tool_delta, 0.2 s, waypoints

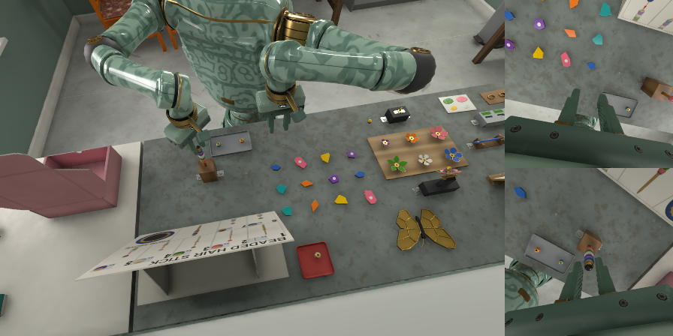R -185 576 393, 1 100 0, -59 0 -81, 21. L 43 548 432, 0 100 0, -98 0 -19, 30. Base. Camera 756, -5 87 48, 100 5 0

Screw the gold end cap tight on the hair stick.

R500500500500500442506 L500500500500500500500 B500500500
